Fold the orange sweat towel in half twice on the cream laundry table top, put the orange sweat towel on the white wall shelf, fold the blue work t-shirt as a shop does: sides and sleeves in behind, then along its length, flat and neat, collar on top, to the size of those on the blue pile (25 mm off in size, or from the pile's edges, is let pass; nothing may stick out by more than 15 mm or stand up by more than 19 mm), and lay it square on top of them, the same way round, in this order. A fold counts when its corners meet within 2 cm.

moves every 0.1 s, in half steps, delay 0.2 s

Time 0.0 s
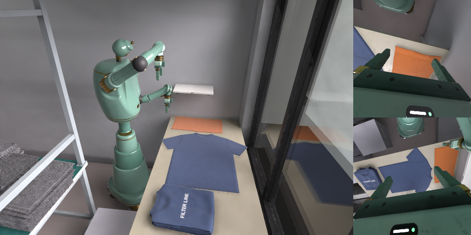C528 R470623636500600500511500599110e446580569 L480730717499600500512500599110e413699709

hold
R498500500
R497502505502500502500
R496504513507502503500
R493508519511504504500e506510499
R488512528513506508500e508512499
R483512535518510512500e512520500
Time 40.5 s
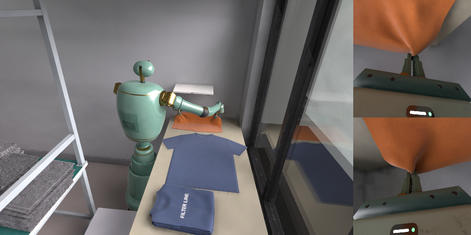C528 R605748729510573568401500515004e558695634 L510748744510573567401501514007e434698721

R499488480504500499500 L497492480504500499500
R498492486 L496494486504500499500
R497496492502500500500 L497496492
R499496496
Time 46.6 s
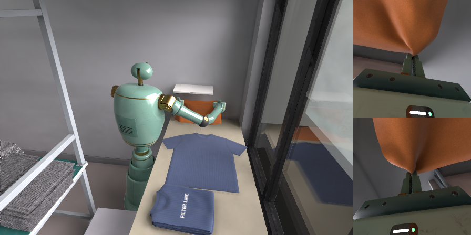C528 R604707722513514598401500513004e554702610 L509707734513514598401500513007e434693706

hold
R500498500
L498500500
hold
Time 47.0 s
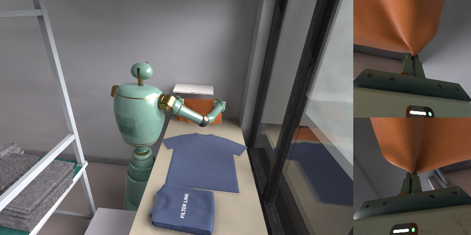C528 R604706722513513598401500513004e554702610 L509705734513512598401500513007e434693706

hold
hold
hold
hold
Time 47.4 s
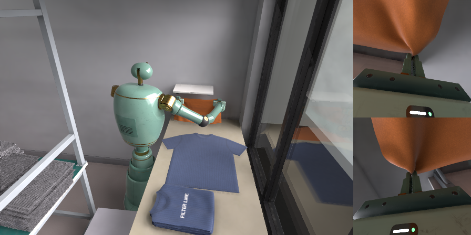C528 R604706722513513598401500513004e554702610 L509705734513512598401500513007e434693706

hold
hold
hold
hold
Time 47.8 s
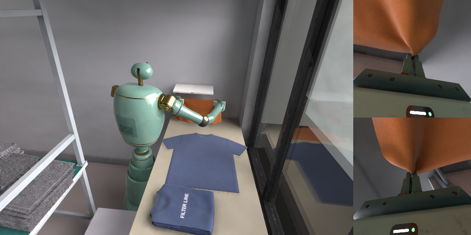C528 R604706722513513598401500513004e554702610 L509705734513512598401500513007e434693706

hold
hold
R499502492 L497502492498500500500
R498506484498500500500 L498506484496500501500
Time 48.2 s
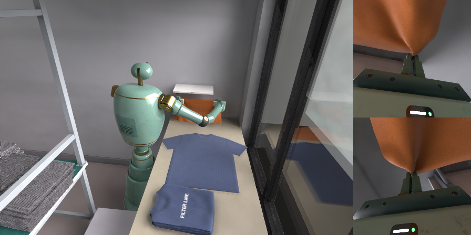C528 R604706722513513598401500513004e554702610 L509705734513512598401500513007e434693706

R497510476494500501500 L497510476494500501500
R497516468492500501500 L495516468492500501500
R495524464488500502500 L495524462490500501500e500536472
R494530460486500502500 L494530460486500502500
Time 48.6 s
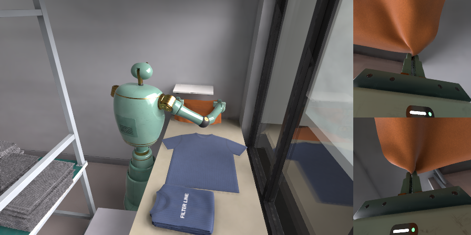C528 R604708718513516598401500513004e554701605 L509708730513517598401500514007e434696704

R496534458484500502500 L494534460484498502500
R496534460484500500500 L494536460484498502500
R496538460480500501500 L496536460482500503500
R496540460476500503500 L494538460480500503500
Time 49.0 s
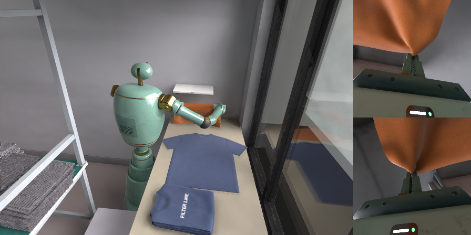C528 R603715709513527596401500513004e556698596 L508715721513528595401500513007e434703697

R496540460476500503500 L494540460476500503500
R494542460474500504500 L494540460476500503500
R495542462474500504500 L495540462476500503500e502512484
R497542464474500504500 L495542466474500504500e503502493
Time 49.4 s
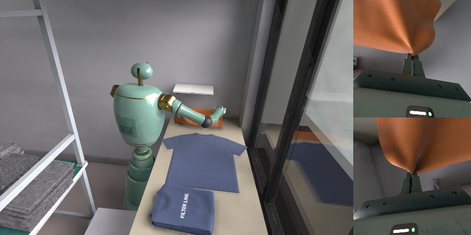C528 R602724701512543589401500513004e558691590 L507723713512544589401500513007e433709691

R496542470472500504500 L496540472474500504500e502498500
R497540476472500502500 L497540476472500504500e501496504
R499536480474500502500 L495536482474500504500e503498504
R500530484476500503500 L496530486478498503500
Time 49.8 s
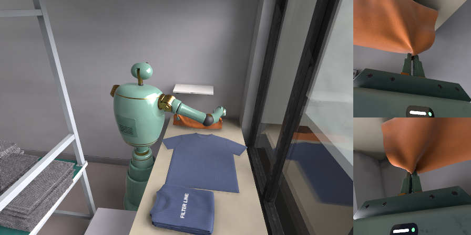C528 R601733694510560579401500513004e559687589 L506732706511560579401500514007e434709691

R500522488482500503500 L497522490482498503500
R501514492488500502500 L499514492488500502500
R499506496
L498502500498500500500
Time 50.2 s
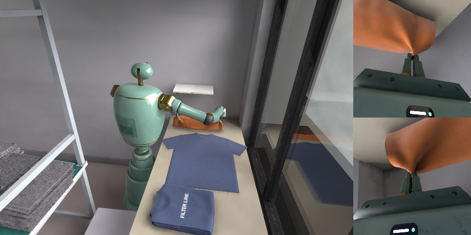C528 R601738692509570571401499513004e560687591 L506738704509570571401500513007e433709690

L498500500
hold
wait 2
R500504500498500498500 L498504502
R500512500 L499510504498500500500
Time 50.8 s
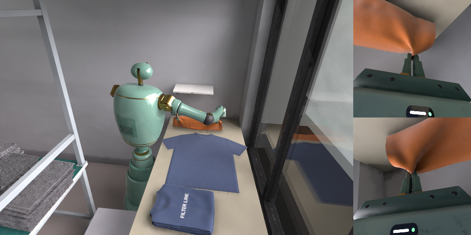C528 R601739692509571570401499513004e560687592 L506738704509571570401500513007e433709691

R500520500496500501500 L499518508496500501500
R500524500494500501500 L499524510494500501500
R500528502494502501500 L500530514494500501500
R501532504494502499500 L500534516494500501500
